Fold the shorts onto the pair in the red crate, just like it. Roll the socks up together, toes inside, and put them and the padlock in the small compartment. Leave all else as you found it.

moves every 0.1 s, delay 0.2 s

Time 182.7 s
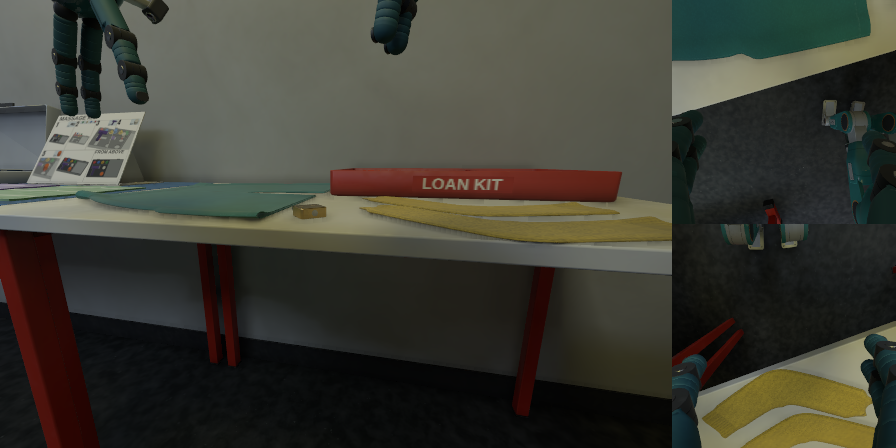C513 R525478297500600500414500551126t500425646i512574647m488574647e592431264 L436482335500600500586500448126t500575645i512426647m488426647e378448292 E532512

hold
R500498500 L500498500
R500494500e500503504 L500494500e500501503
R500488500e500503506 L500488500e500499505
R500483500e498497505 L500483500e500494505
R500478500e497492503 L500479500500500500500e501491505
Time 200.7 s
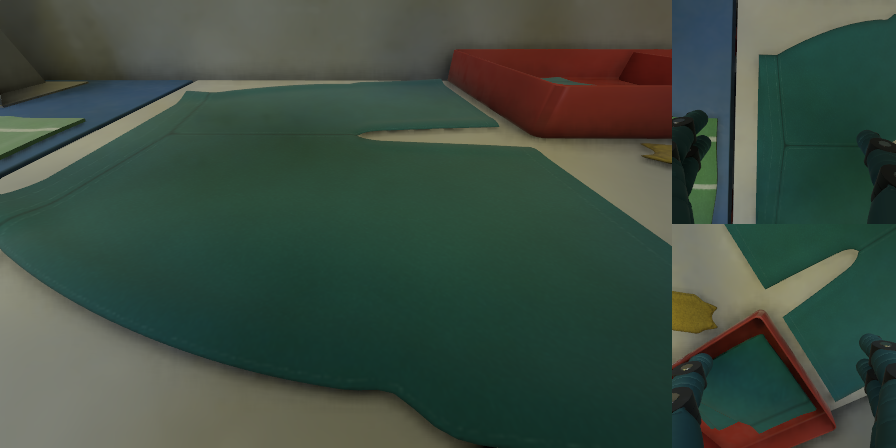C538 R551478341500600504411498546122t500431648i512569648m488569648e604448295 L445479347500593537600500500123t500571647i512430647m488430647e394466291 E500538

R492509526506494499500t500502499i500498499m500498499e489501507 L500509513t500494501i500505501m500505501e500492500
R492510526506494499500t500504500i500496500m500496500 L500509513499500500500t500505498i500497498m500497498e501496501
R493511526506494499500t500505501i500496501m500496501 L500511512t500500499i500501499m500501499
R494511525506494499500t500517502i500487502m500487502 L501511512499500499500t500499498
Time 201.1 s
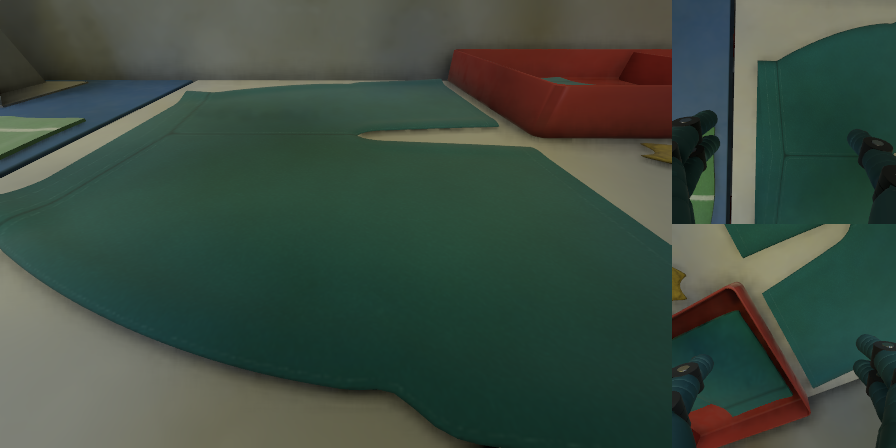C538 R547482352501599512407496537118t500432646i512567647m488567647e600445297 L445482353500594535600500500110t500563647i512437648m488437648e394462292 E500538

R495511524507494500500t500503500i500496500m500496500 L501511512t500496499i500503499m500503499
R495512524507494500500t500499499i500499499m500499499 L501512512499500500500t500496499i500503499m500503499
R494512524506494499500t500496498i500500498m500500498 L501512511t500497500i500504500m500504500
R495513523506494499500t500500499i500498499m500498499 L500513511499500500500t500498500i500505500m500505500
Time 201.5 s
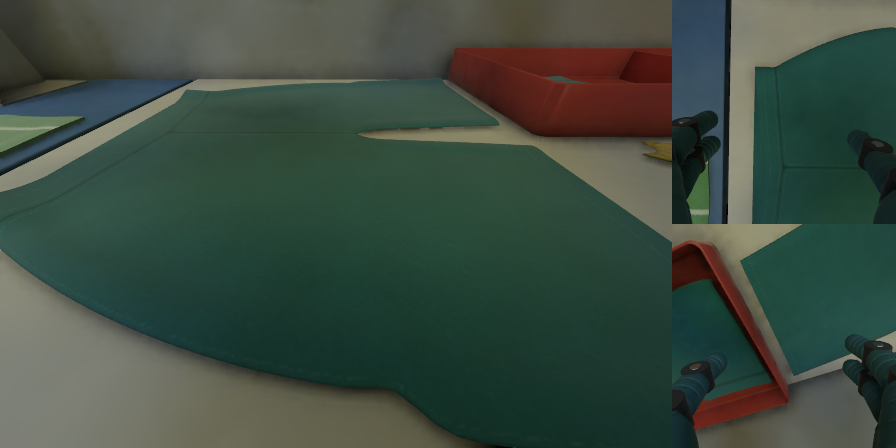C538 R544486364500598521404494528097t500443647i512557648m488557648e595448300 L445486358500594534600500500107t500562646i512438647m488438647e396463293 E500538

R495514523506494499500t500504500i500496500m500496500 L500514512t500498500i500505500m500505500
R496514522506494499500t500506500i500495500m500495500 L500513511499500500500t500498500i500505500m500505500
R496514522506494499500i500495500m500495500 L500514511t500497500i500505500m500505500
R497514522506494500500i500496500m500496500 L501514511t500497500i500505500m500505500
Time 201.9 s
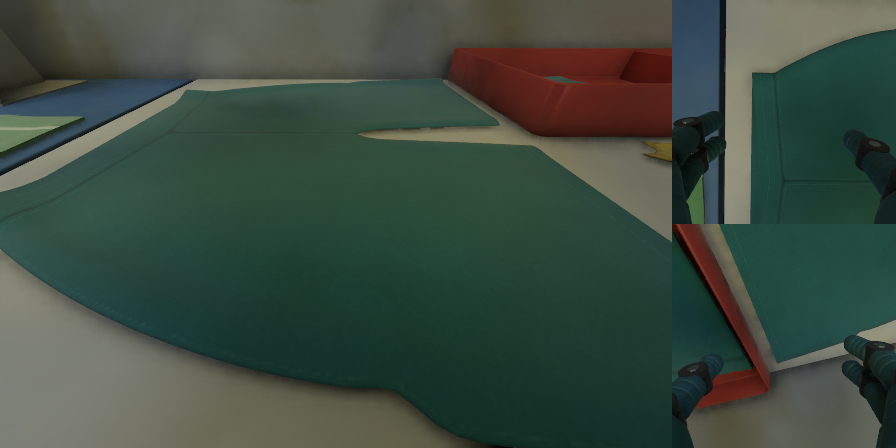C538 R542492374499596530402494519099t500440646i512557647m488557647e591451302 L445492363500595532600500500098t500559646i512444647m488444647e398465295 E500538

R498515521505495500500t500502500i500495500m500495500 L501514510499500500500t500497500i500505500m500505500
R498515521504497500500t500502500e492506502 L500515510499500501500t500496500i500504500m500504500
R498516521504497500500t500503500i500495500m500495500 L500517510499500501500t500496500i500505500m500505500
R498518520503498501500t500504500i500496500m500496500 L500518509499500501500t500496500
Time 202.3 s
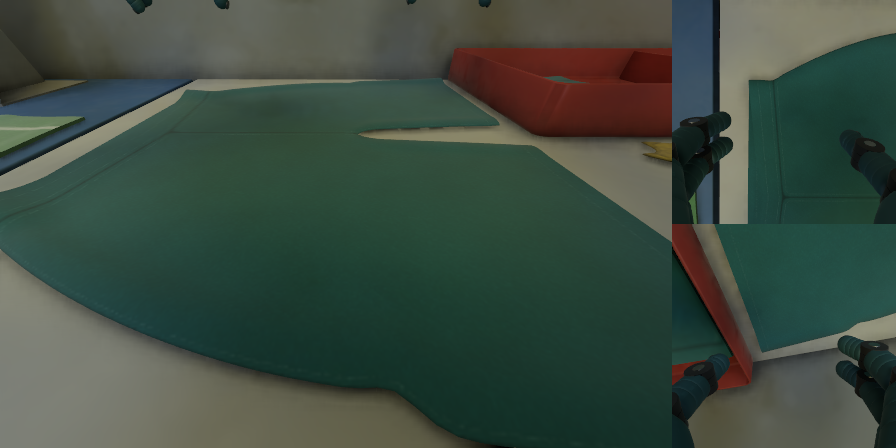C538 R540498384497593537401493509089t500445646i512551647m488551647e588455304 L445498368500595530600500500089t500555646i512449647m488449647e401467296 E500538

R498520519503498501500t500504500i500495500m500495500 L501519509499500501500t500496500i500505500m500505500
R498520519503498501500t500504500 L500520510499500502500t500496500
R498521519503498501500t500504500i500495500m500495500 L500521509t500496500i500504500m500504500
R498522518503498501500t500504500 L500522508499500501500t500496500i500503500m500503500
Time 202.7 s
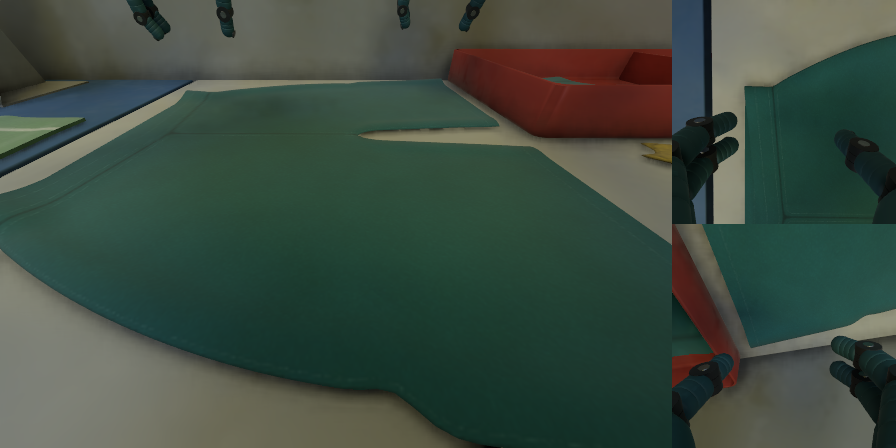C538 R539506393495591541400492506080t500449646i512546647m488546647e582459306 L446506372499596528600501500079t500551646i512454646m488454646e404471298 E500538

R499522517503498500500t500504500i500496500m500496500 L499523508499500501500t500496500i500504500m500504500
R500521516503499500500t500504500i500497500m500497500 L500522508499500501500t500496500
R500520514503499500500t500503500i500497500m500497500 L500519507t500496500i500503500m500503500
R500516510502499500500t500505500 L500515505500500501500t500495500
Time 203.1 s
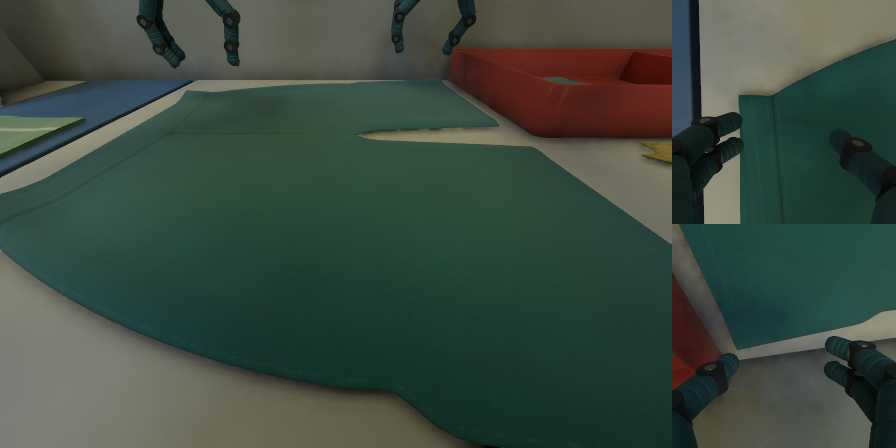C538 R538515401492589544400490502070t500454646i512541647m488541647e575465308 L445516376497596527600504500071t500546646i512458646m488458646e408474299 E500538

R500511507501499501500t500502500 L500511503500500501500t500498500i500502500m500502500
R500505504t500509499i500493499m500493499 L500506501t500491499i500508499m500508499
Rt500502500i500498500m500498500 Lt500497500i500502500m500502500
Ri500501500m500501500 Lt500499500i500499500m500499500
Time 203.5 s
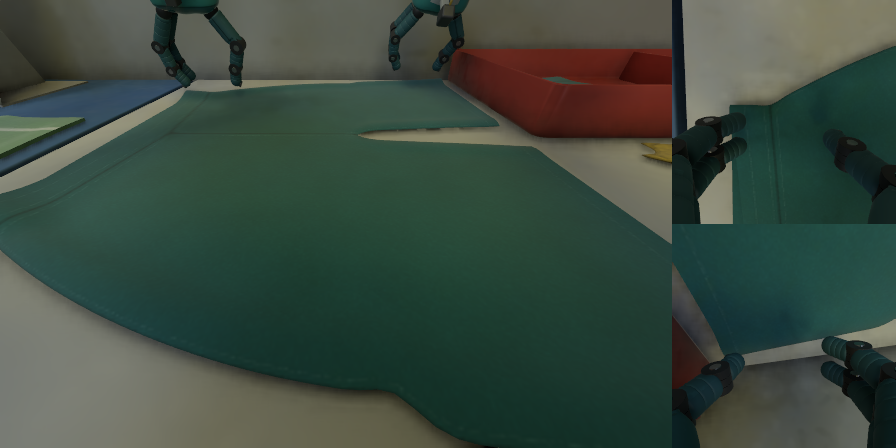C538 R538522406491588546401490500063t500458646i512539647m488539647e569469308 L445522378495597526600505500063t500541646i512461647m488461647e411477300 E500538

Lt500503500
Lt500502500
R499503501 L500503501
R498506502 L500506502
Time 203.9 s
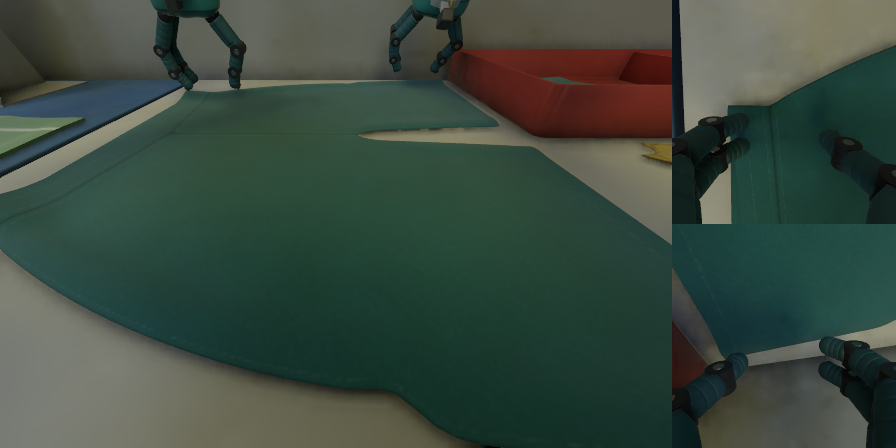C538 R538523406491588547401489500059t500461646i512537646m488537646e569469308 L445523378495597526600505500058t500538645i512463646m488463646e411477300 E500538

R498507502 L500508502
R499506502 L499507502
R499506502 L499508501e500500500
R498506501 L499507501
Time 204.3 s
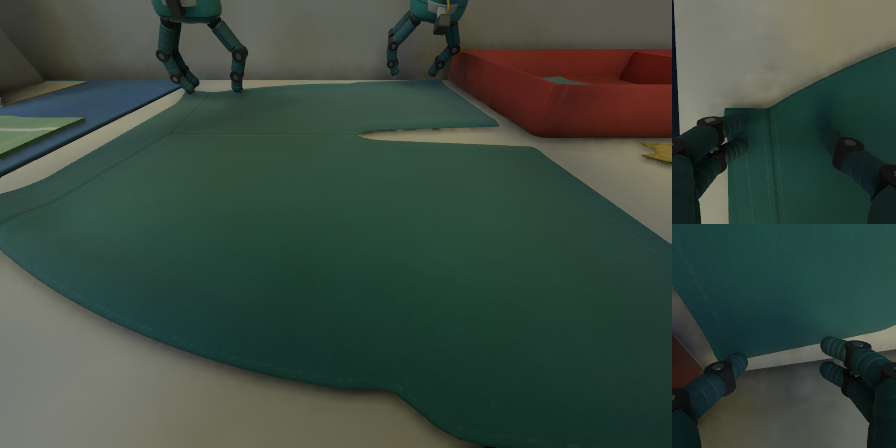C538 R538525407491588546401489500060t500461646i512538646m488538646e567470308 L445525379495597526600505500060t500539645i512462646m488462646e411478300 E500538

R499504501 L499504501
hold
Lm500499501
hold
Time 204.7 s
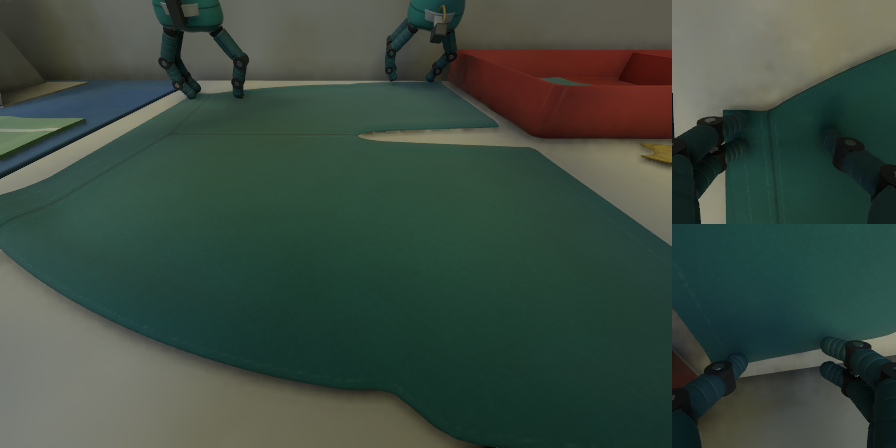C538 R537527407491588547401489500060t500461646i512538646m488538646e564471309 L445527379495596526600505500060t500540645i512462646m488463646e411478300 E500538

Lm500498501
hold
hold
R500500501 Lm500498501
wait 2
R499502501 L499506500
R499504501 L499508500m500497501
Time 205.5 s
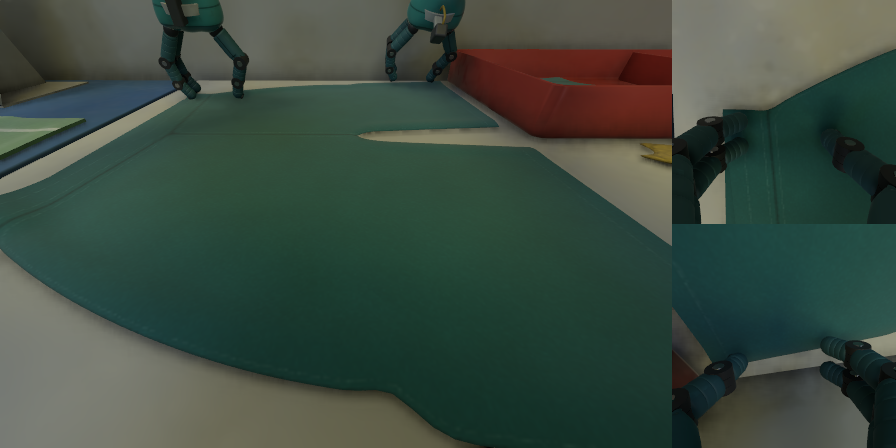C538 R537527407491588547401489500060t500461646i512538646m488538646e563471309 L445527379495596526600505500060t500539645i512462646m488462646e412478300 E500538

hold
hold
hold
Lt500500501
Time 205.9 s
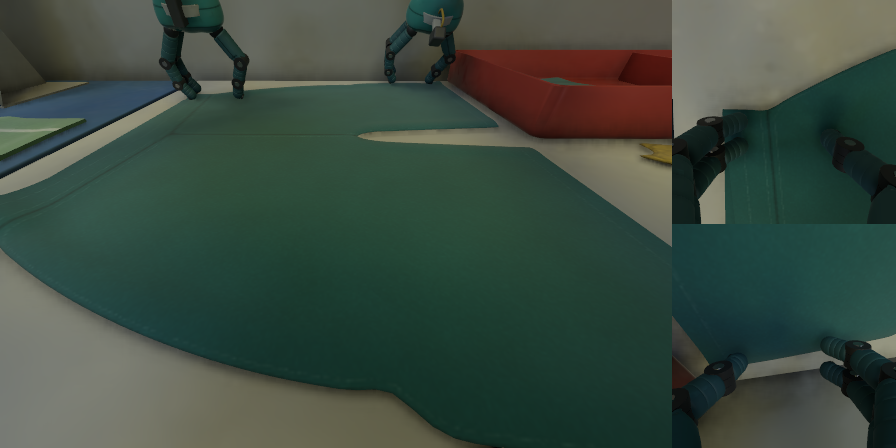C538 R537528408491588547401489500060t500461646i512538646m488538646e563471309 L445527379495596526600505500060t500539645i512462646m488462646e411478300 E500538

R500502501
R500504501 L499506500
R500505501 L499505501
Lt500501500
R500505501500500500500 Lm500497501
hold
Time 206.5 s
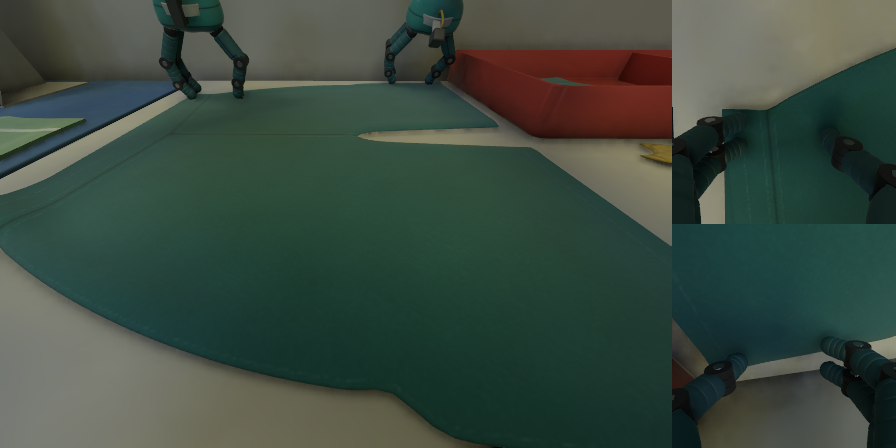C538 R537529408491588547401490500060t500461645i512538646m488538646e562471309 L445527379495596526600505500060t500539646i512462646m488462647e412478300 E500538

hold
Rt500499500 Lt500501500
R500505500499500500500t500503500i500498500m500498500 Lt500497499i500502500m500502500
R499505500499500499500t500509499i500493499m500493499 L500505500t500491499i500506500m500506500
R498505500t500518497i500486498m500486498 L501505500t500482496i500513498m500513498
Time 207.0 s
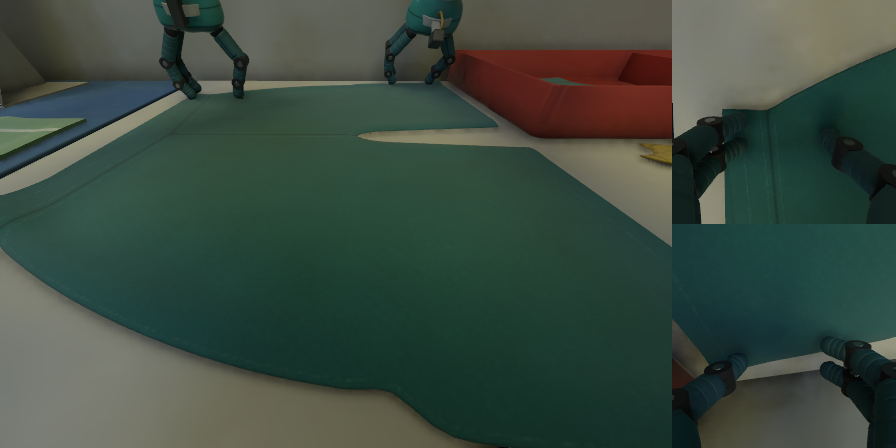C538 R537529408491588547400490500060t500461645i512538646m488538646e562471309 L445527380495596526600505500060t500539646i512462646m488462647e412478300 E500538

R497504500t500527493i500479496m500479496 Lt500474493i500520496m500521496
R498503501500500501500t500522493i500480496m500482496 L503504500499500500500t500478493i500519496m500522496
Rt500511497i500486498m500489498 Lt500490498i500511498m500514498
R499503500t500501501i500494500m500497500 L503502500500500500500t500499501i500503500m500505500
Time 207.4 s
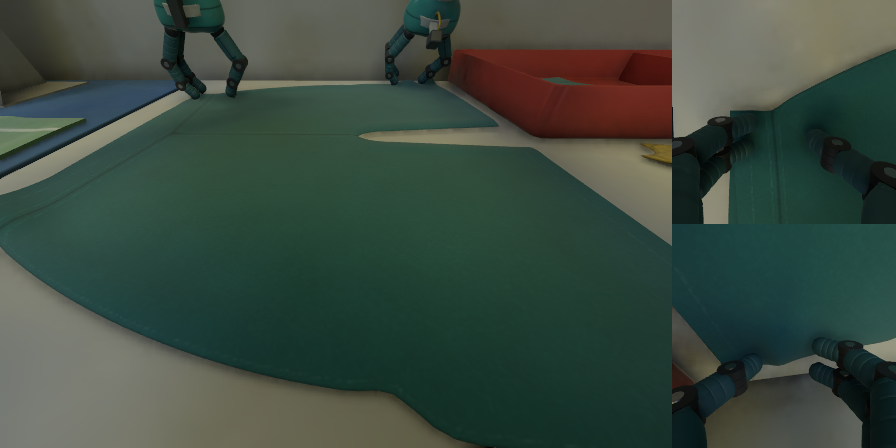C538 R536529408492588547400491500031t500478642i512528645m488525645e561471309 L445527379494596526600506500032t500522642i512474645m488472645e412478300 E500538

R499502500500500501500t500491504i500504502m500506502 L503502500t500509504i500494502m500495502
R499502500t500485506i500510504m500511504 Lt500515506i500489504m500490504
R498502500t500484505i500512504m500512504 L502502501500500501500t500515505i500489503m500489504
R497503500500500501500t500491503i500509503m500506502 L502502501t500508503i500494502m500491504
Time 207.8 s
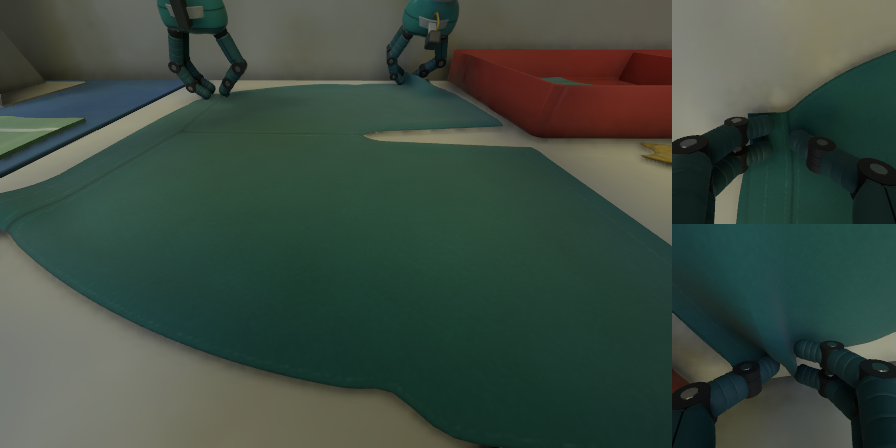C538 R536529408491588547401490500013t500486641i512516643m488516643e561472309 L446528379494596526600506500014t500514641i512483643m488483643e413478300 E500538

Rt500495502i500507502 L502503500t500504501m500493503
R499504500499500501500t500501500i500499500m500497499 L502504500t500498500i500502500m500499501
R498504500t500508498i500493498m500493498 L501504500500500501500t500493498i500506499m500504500
R497505500500500502500t500516495i500486496m500487497 L501504500t500485495i500512497m500510497
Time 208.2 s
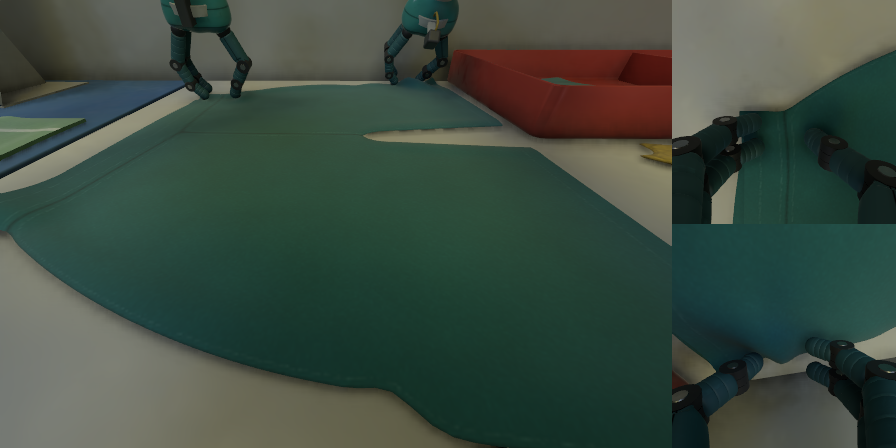C538 R535529408490587547401488500035t500474645i512526647m488526647e562472309 L447527380493596526600507500034t500526645i512474647m488476646e414478301 E500538

R497504500t500524490i500480493m500482494 L502504500t500478492i500517495m500517495
R499503500500500502500t500524489i500479493m500480493 L503504500499500501500t500478491i500518494m500519494
R499502500t500514494i500486496m500487496 Lt500487495i500512496m500514497
R499501500500499502500t500507499i500491499m500493499 L502501500500500501500t500496500i500506499m500508499
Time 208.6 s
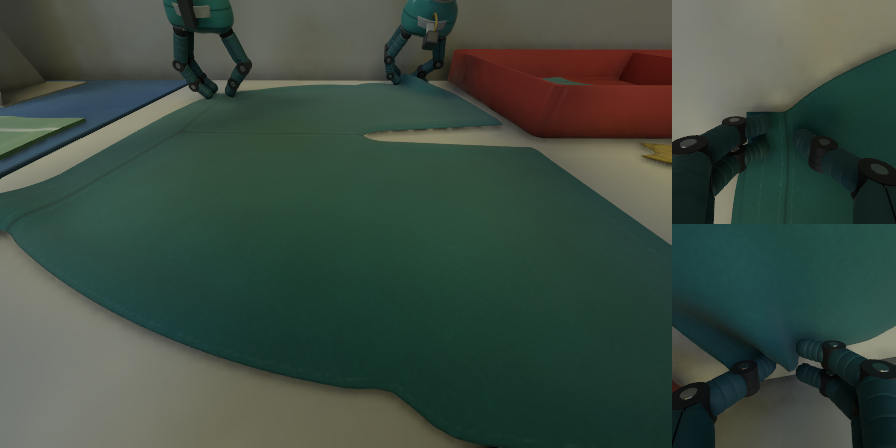C538 R534529408488587547401486501008t500489640i512514643m488514643e562472308 L447527379492596526600509500010t500512641i512485644m488484644e414478301 E500538

R498502500t500504500i500494500m500496500 L503501500t500503504i500500502m500502502
R498502500500500502500i500494499m500495499 Lt500504504i500498502m500500501
Rt500503500i500495499m500496499 L503502500t500505504i500498502m500499502
R498503501t500505499i500494499m500495499 Lt500504503i500498502m500499502
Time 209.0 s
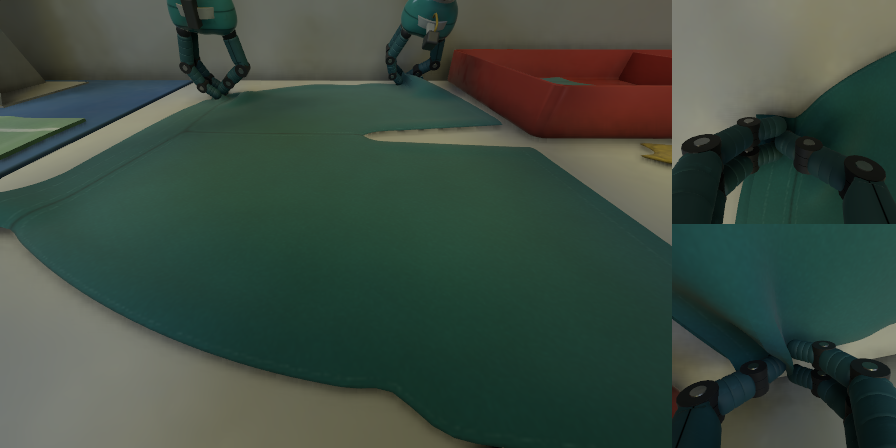C538 R534529408486587547401484500000t500493640i512510643m488510644e563472308 L448527379490596526599510500000t500502639i512493642m488493643e416478301 E500538

L502502500t500504502i500498502m500498502
R498502500t500512495i500489496m500490496 L502503500t500500501i500501501m500501501
R498502500m500489496 L503503500
R498503500t500518490i500483493m500485493 Lt500494498i500505498m500505499
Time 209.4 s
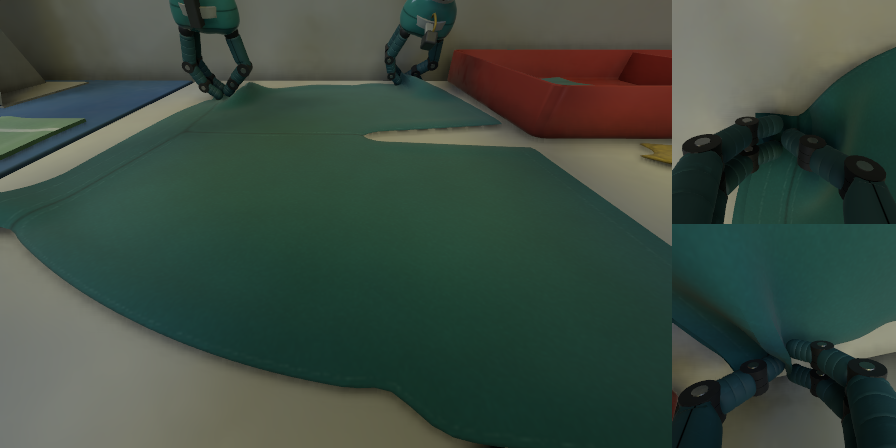C538 R533529408484587547402482500000t500492642i512509644m488509644e562472308 L449527379490596526599510500000t500507643i512491645m488492644e416478302 E500538

R497502500t500519490m500484493 L502503500t500490496i500508497m500508498
R497502500t500523486i500479490m500481490 L502503500t500483490i500514493m500514494
R497502500t500524485i500478489m500480490 L503502500t500478485i500519490m500519490
Rm500479489 Lt500478485i500519490m500519490
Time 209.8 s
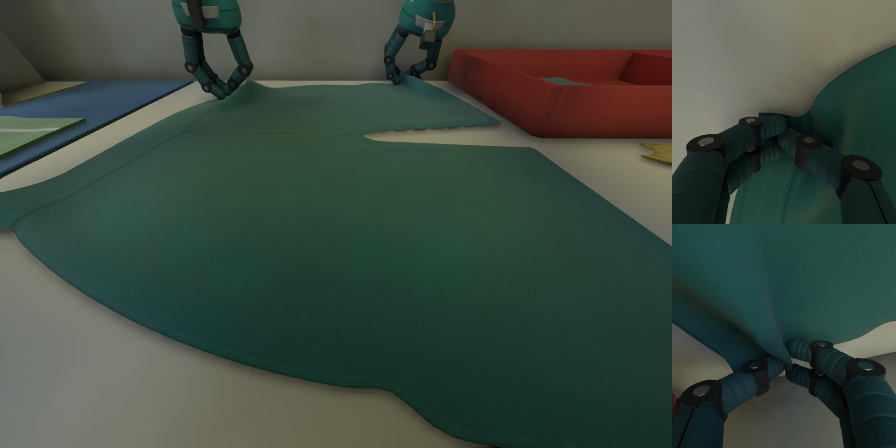C538 R532529408485587547402482500000t500493642i512509645m488508644e562472308 L450527379490596526599510500000t500503642i512494644m488494644e417478302 E500538

Ri500477488
Lm500518491
Li500517491
hold
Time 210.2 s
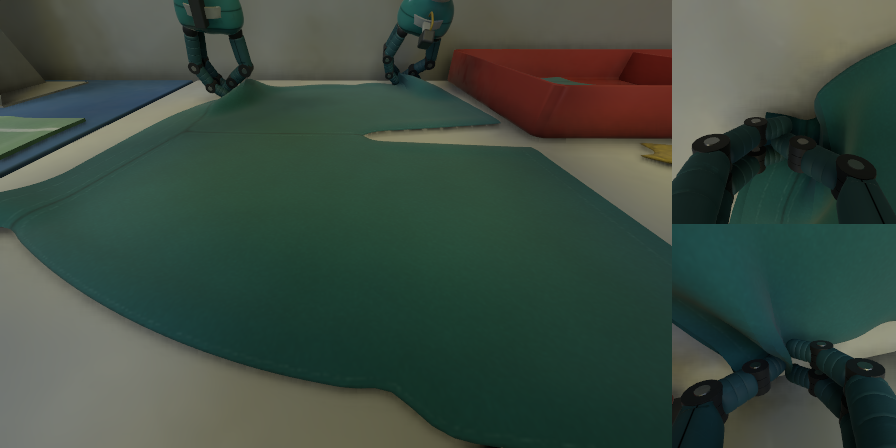C538 R532529408485587547402482500000t500493642i512509645m488508645e562472308 L450527379490596526599510500000t500498640i512498643m488498643e417478302 E500538

hold
L500501501t500485490i500513493m500514493
L500499501t500484490i500514493
L499498500t500490494i500509495m500509496
L499496500t500503501i500499500m500499500
L498495501t500512505i500492503m500492503
L499495501t500513505i500490503m500491503
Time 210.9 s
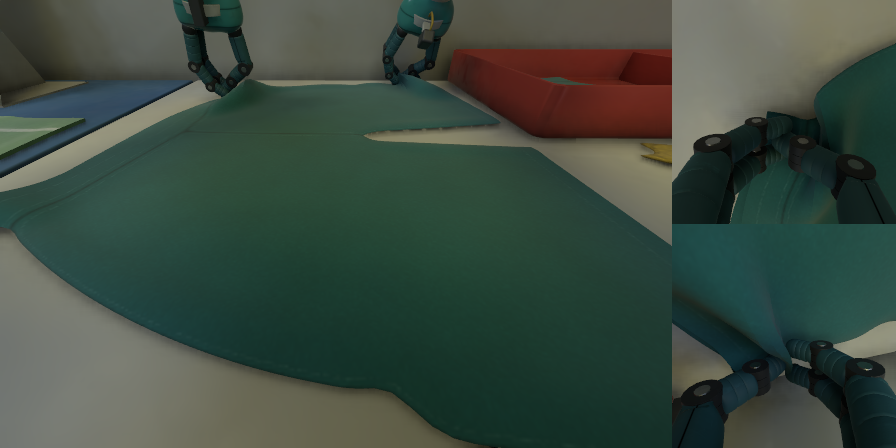C538 R532529408485587547402482500000t500493642i512509645m488508645e562472308 L450527379490596525599510500000t500499641i512498643m488498643e417478302 E500538

L499495500
L499495500t500507501i500494501m500494501
L499495501t500503500
L500495500t500503500i500497500m500497500
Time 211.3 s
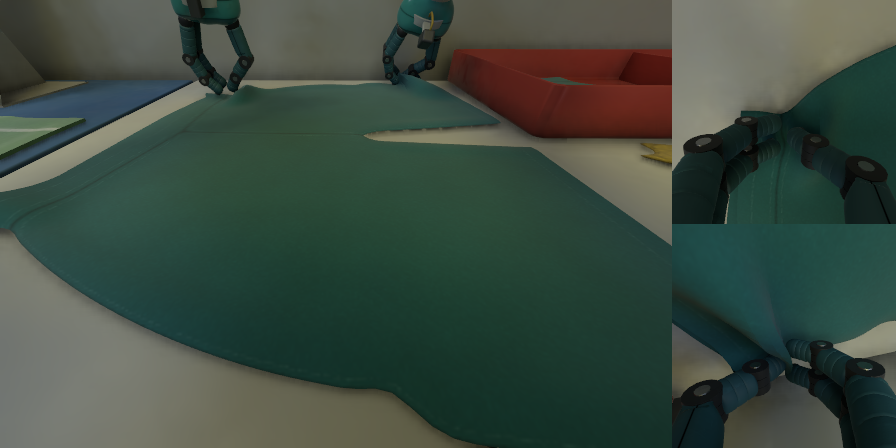C538 R532529408485587547402482500000t500493642i512509645m488508645e562472308 L450524379490596526600510500006t500512645i512489646m488489646e416477302 E500538

L500495500
L500496500t500504500i500496500m500496500
L500496501t500508500i500492500m500492500
L501495501500500499500t500504500i500496500m500496500
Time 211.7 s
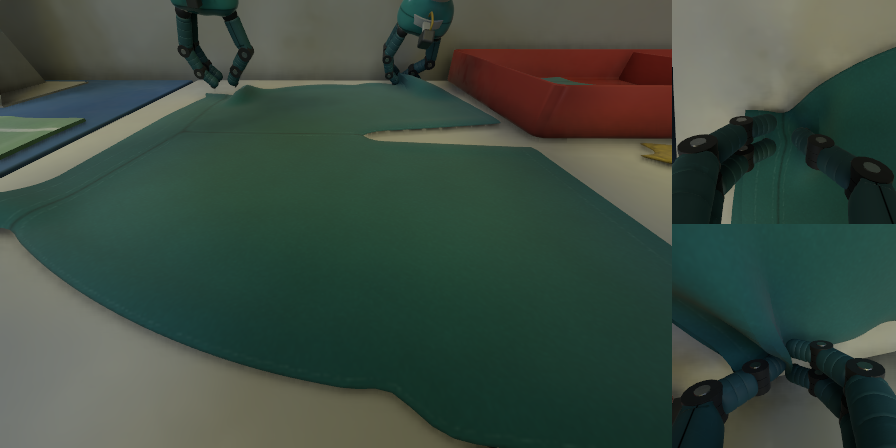C538 R532529408485587547402482500000t500493642i512509645m488508645e562472308 L450522379490596526599510500013t500515645i512486647m488486646e416476302 E500538

L502495502t500510500i500490500m500490500
L502496503500500499500t500504500i500496500m500496500
L502496503500500498500t500511500i500489500m500489500
L502497502t500503500i500496500m500496500
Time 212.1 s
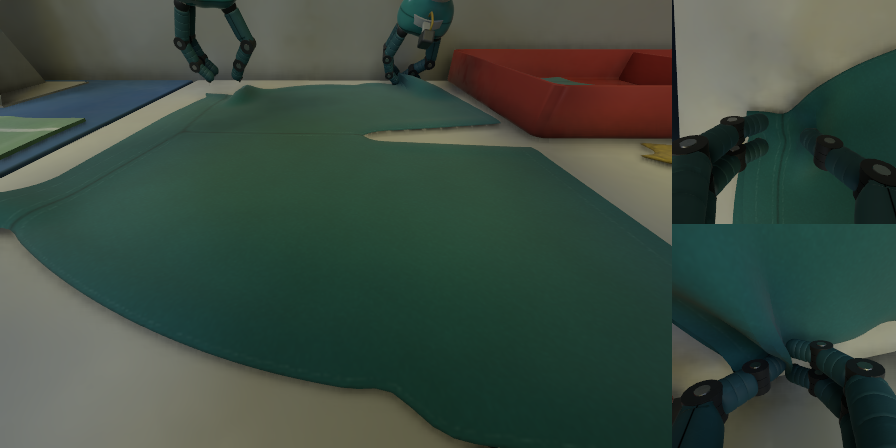C538 R532529408485587547402482500000t500493642i512509645m488508645e562472308 L450520380491596526600509500029t500524645i512477647m488478646e417475302 E500538

L501498502t500510500i500490500m500489500
L501499502t500509500i500490500m500490500
L500499501i500492500
hold
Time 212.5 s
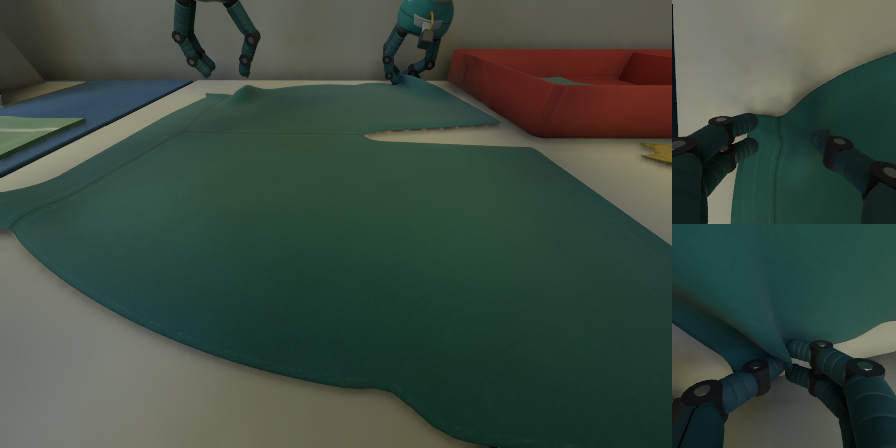C538 R532529408485587547402482500000t500493642i512509645m488508645e562472308 L451519381493596526600507500047t500533646i512469647m488469647e417474303 E500538

hold
Lt500501500
L501501500t500501500i500499500
L503502500
L505503500t500501500i500499500m500499500
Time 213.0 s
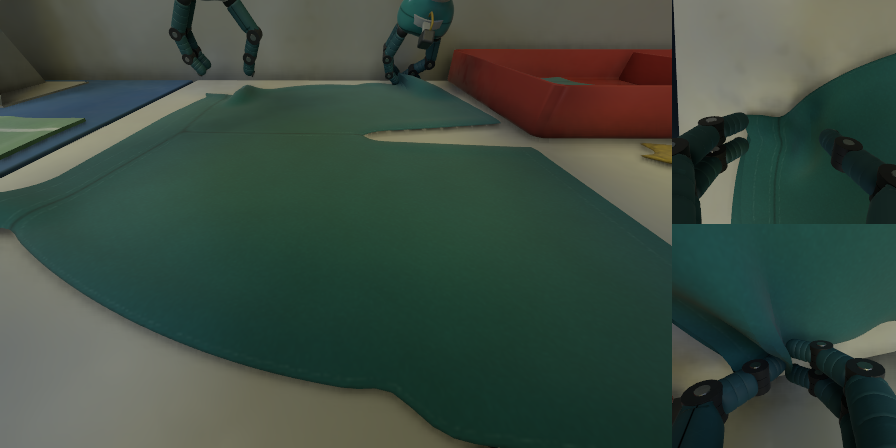C538 R532529408485587547402482500000t500493642i512509645m488508645e562472308 L451518381493596526600507500059t500538646i512463647m488463647e418474303 E500538

L507504500i500499500
L510505500t500502500i500498500m500498500
L510507500
L509509500t500501500
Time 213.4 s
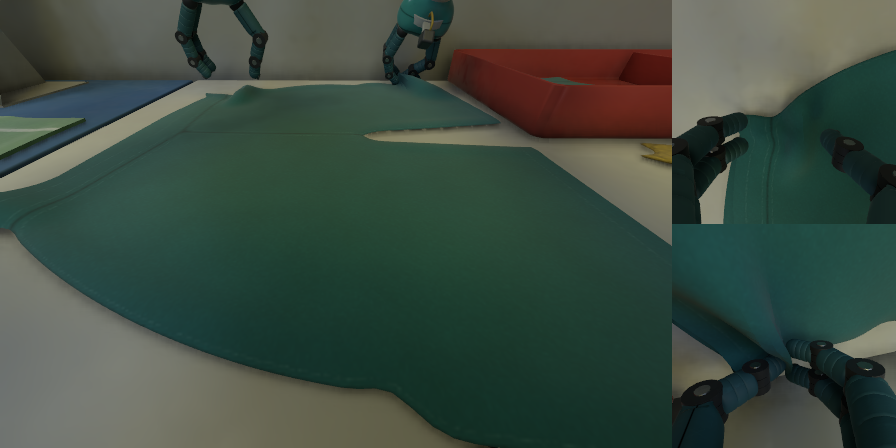C538 R532529408485587547402482500000t500493642i512509645m488508645e562472308 L453520381493596526600507500060t500539646i512462647m488462646e419475303 E500538

L506510500
L504511500
L502511500
L501510500
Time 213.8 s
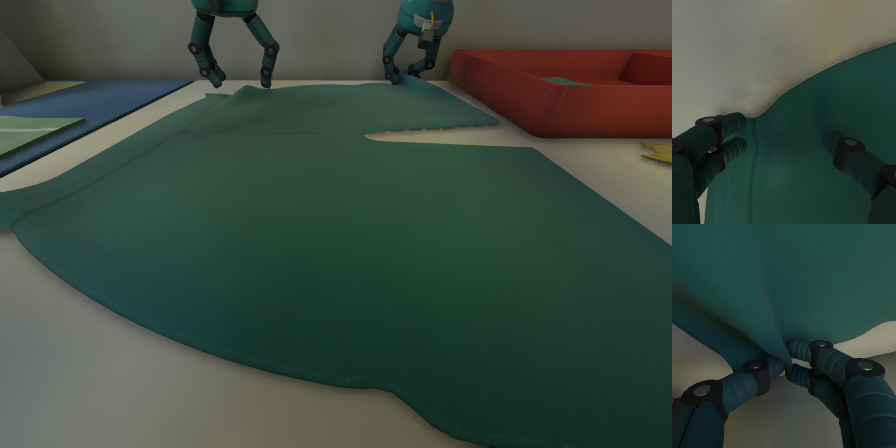C538 R532529408485587547402482500000t500493642i512509645m488508645e562472308 L457523381493596526600507500062t500540646i512461647m488461646e422476304 E500538

L501508501e500500500
L501507501
L500505500
hold
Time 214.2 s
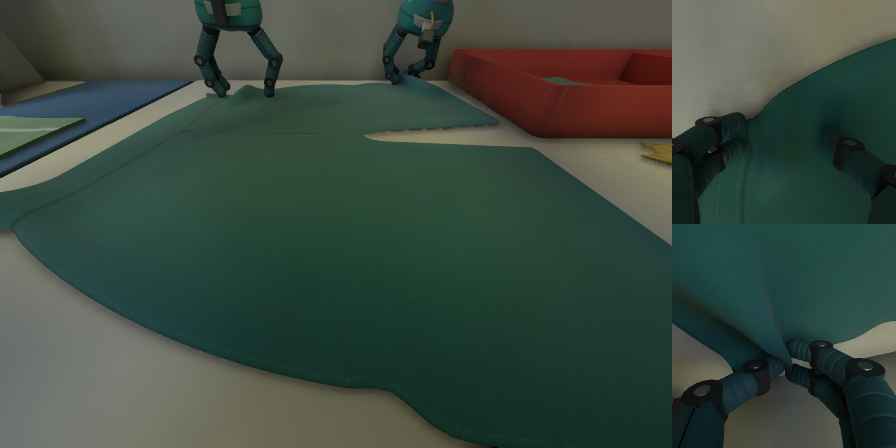C538 R532529408485587547402482500000t500493642i512509645m488508645e562472308 L458527381493596526600507500062t500540645i512461647m488460646e422478304 E500538

R499502501 L499505500
Lt500502500
hold
Lt500499500i500502500m500503500
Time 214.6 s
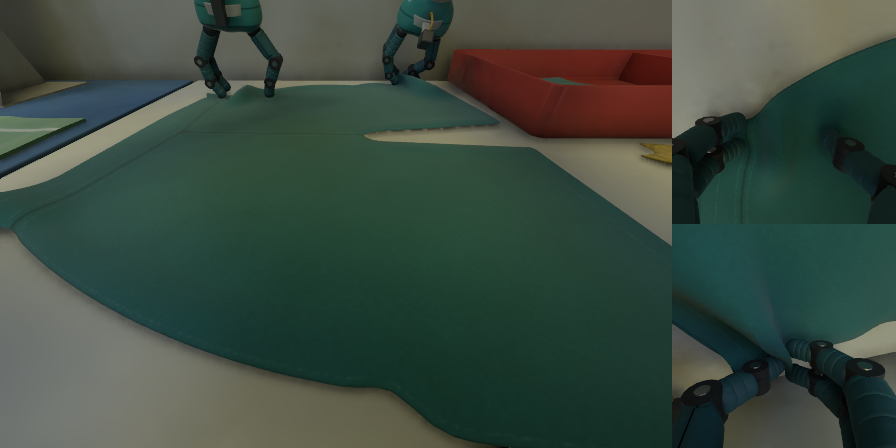C538 R532529408485587547402482500000t500493642i512509645m488508645e561472309 L458527381494596526600507500062t500539645i512461647m488460646e422478304 E500538

Lt500494500i500505500m500504500
L500505500t500486499i500510499m500510499
L500505500499500502500t500476495i500518497m500519497
Lt500469490i500524494m500526494
L500504500t500478493m500521496
L501503500500500501500t500490497i500510498m500512498
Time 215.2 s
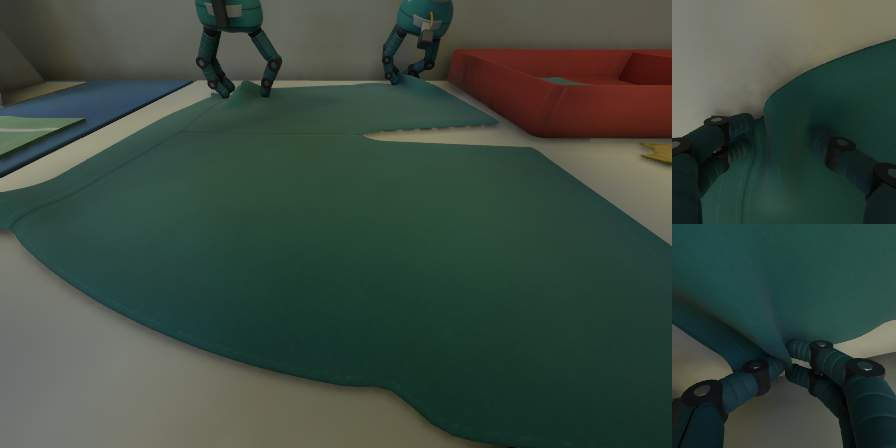C538 R532529408485587547402482500000t500493642i512509645m488508645e561472309 L458527381493596526600508500040t500527644i512471646m488468645e422478304 E500538

Lt500503503i500500502m500501502
L501501500t500512506i500492504m500493504
L501502500t500518507i500487504m500488504
L501503500500500501500i500491503m500490504
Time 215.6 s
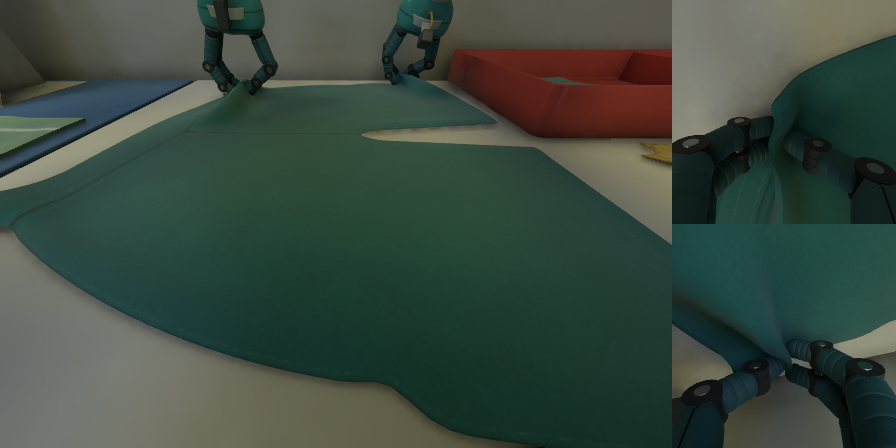C538 R532529408485587547402482500000t500493642i512509645m488508645e561472308 L458528381491596526600509500006t500509639i512487642m488485642e423478304 E500538

Lt500511503m500490503
L501504500t500506502m500495502
L501505500t500497500i500504499m500502500
Lt500489497i500510497m500510498
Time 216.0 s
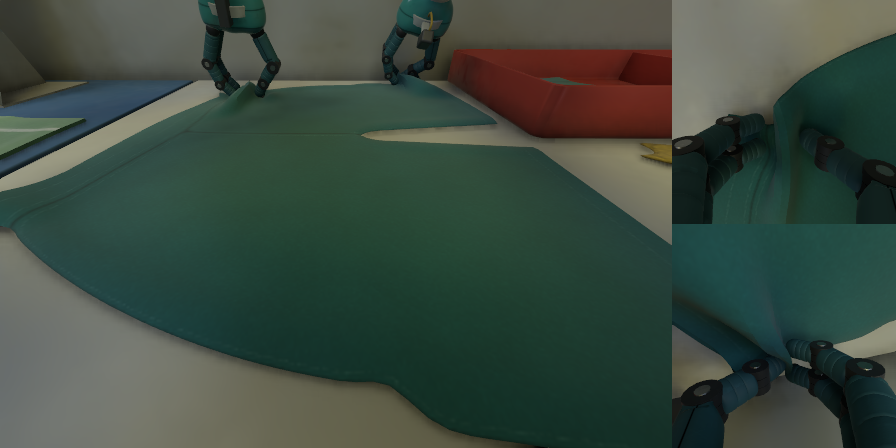C538 R532529408485587547402482500000t500493642i512509645m488508645e561472309 L458527381490596526599510500029t500522644i512476647m488477646e423477304 E500538

L501505500500500501500t500478492i500518494m500519495
Lt500472486i500523491m500525491
L502504500t500478488i500520492m500521492
Lt500485493i500515495m500516495
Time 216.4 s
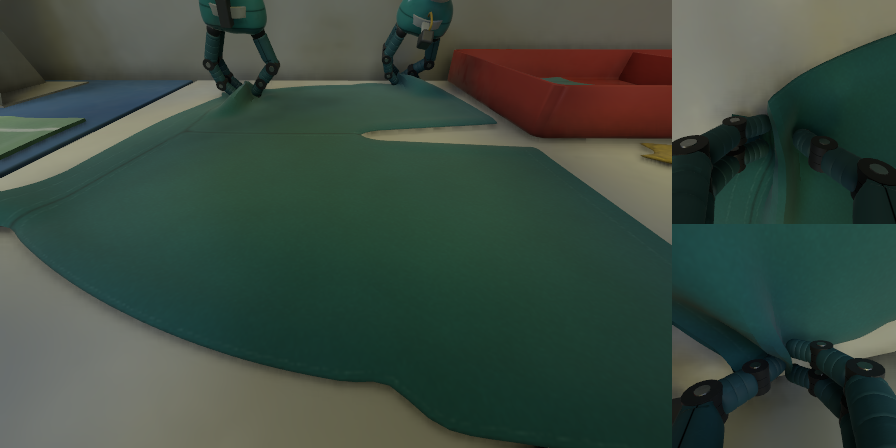C538 R531529408485587547402482500000t500493642i512509645m488508645e561472308 L458527381490596526599511500011t500512641i512485644m488483644e424477304 E500538

L501503500499500501500i500514495m500514495
Lt500483492i500516494m500516494
L501503500t500481489i500518492m500518492
L501503500500500500500t500481489m500519492
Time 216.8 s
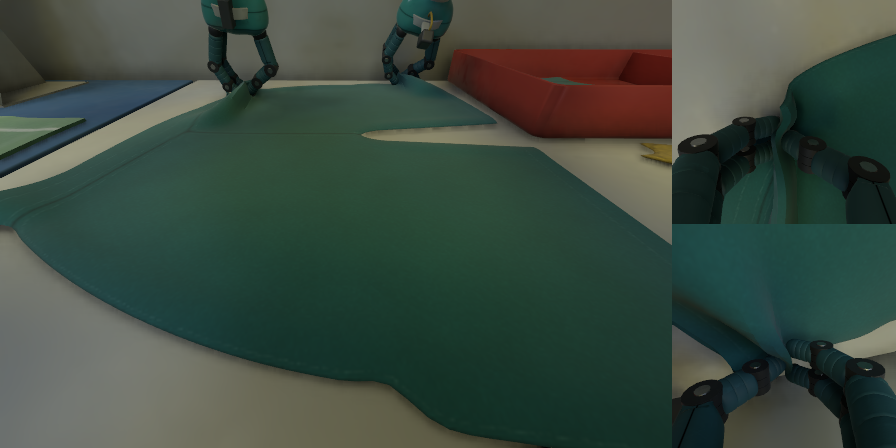C538 R532529408485587547402482500000t500493642i512509645m488508645e561472309 L459528381489596526599512500000t500506640i512490644m488490643e425477304 E500538

Lt500480488i500520491m500520492
L501503500500500501500m500520491
Lt500479487i500520490
Li500521490m500521490
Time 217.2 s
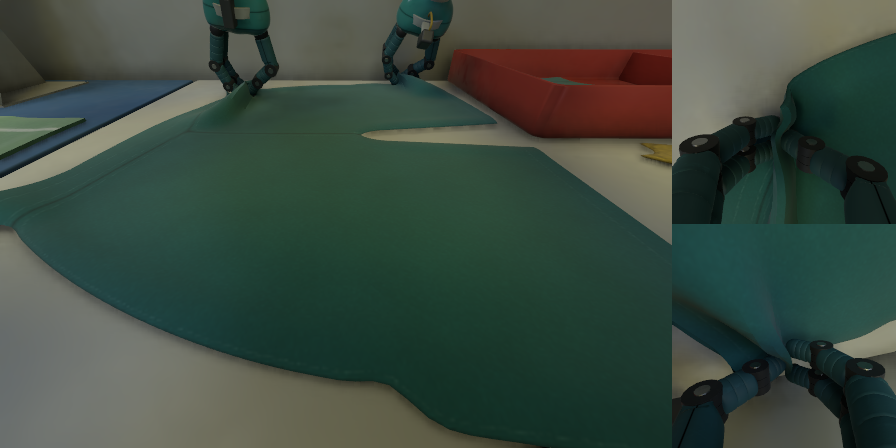C538 R531529408485587547402482500000t500493642i512509645m488508645e561472308 L459527381488596526599512500000t500505640i512490644m488489644e425477304 E500538

hold
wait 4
R500498499500500499500 L501500499501500499500
R500493497 L501497498502500499500
R500487495501500498500t500524484 L500492497503500498500
